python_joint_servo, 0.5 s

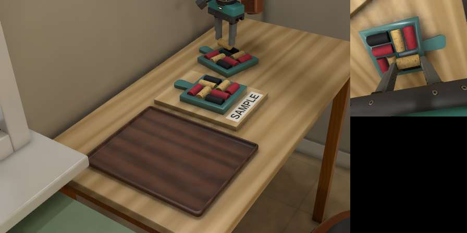R joints 40 11 97 0 72 86, 594 -446 71, 0 0 -100, 81 -58 0, 48. Camera 350 905 729, 24 -79 -57, -96 -27 -4
arm.servo_j([0.696, 0.184, 1.686, -0.002, 1.265, 1.500])
arm.gripper.move(0.048)

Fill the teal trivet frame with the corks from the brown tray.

arm.servo_j([0.695, 0.222, 1.680, -0.007, 1.304, 1.508])
arm.gripper.move(0.044)
